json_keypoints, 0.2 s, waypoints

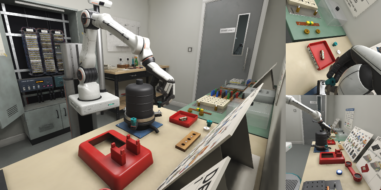R 634 151 115, 3 -20 -98, 78 62 -10, 16, tips 22 46 176, 34 85 178, 9 83 178, -14 60 79, -31 59 72. Base. Camera 1123 -361 361, -74 61 -29, 63 77 1
{"arm": {"points": [630.4, 174.2, 233.1, 619.4, 139.5, 117.3, 647.7, 161.9, 113.6], "thumb": [21.9, 46.4, 176.1], "index": [33.8, 84.9, 177.9], "middle": [9.0, 83.0, 177.9], "ring": [-14.2, 60.0, 79.5], "little": [-31.3, 59.4, 72.4]}, "base": [0.0, 0.0, 0.000]}

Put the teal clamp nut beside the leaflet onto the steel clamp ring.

{"arm": {"points": [630.1, 174.1, 227.2, 624.8, 144.0, 110.7, 641.7, 157.4, 108.4], "thumb": [22.6, 61.7, 171.6], "index": [32.1, 76.4, 175.1], "middle": [8.4, 75.2, 174.9], "ring": [-14.3, 60.4, 79.1], "little": [-30.7, 59.4, 72.5]}}
